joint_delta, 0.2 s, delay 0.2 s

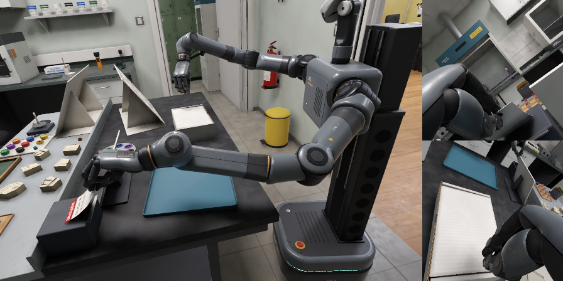R joints 81 53 -46 65 109 -89 -39, 668 -185 162, -6 2 -100, 29 96 0, 0, tips 16 40 123, 24 52 124, 6 51 124, -13 52 121. L joints 48 54 -27 64 12 -28 51, 824 483 145, 68 18 -71, -69 -18 -70, 0, tips 17 -39 122, 24 -51 124, 6 -50 124, -13 -41 58. Torso joints 512. Base. Camera 498 936 500, 6 -87 -48, -100 -2 -8

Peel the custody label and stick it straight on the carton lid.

R499500500501500500500500t501502499i500498499m500499500r500500500 L352599581755476399575500t502484494i499509496m500508496r500500500 B500500500
